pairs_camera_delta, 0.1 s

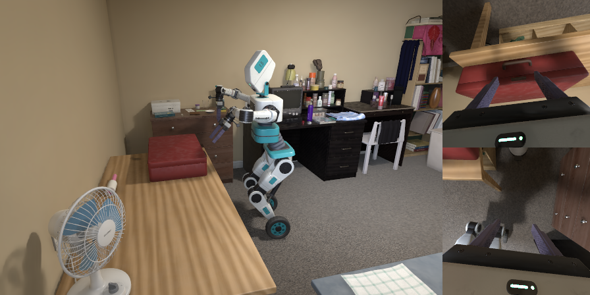R -25 -248 2456, -5 94 33, -10 -33 94, 88. L -63 -63 2040, -63 77 12, 23 32 -92, 100. Base. Camera 783, -2 -94 -34

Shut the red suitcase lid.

R: position x=+0 y=+0 z=+0 | L: position x=+17 y=-8 z=+3 rotation rx=+1.6 ry=+2.5 rz=-7.0 | base forward=+0 left=+0 turn_left=+0.0
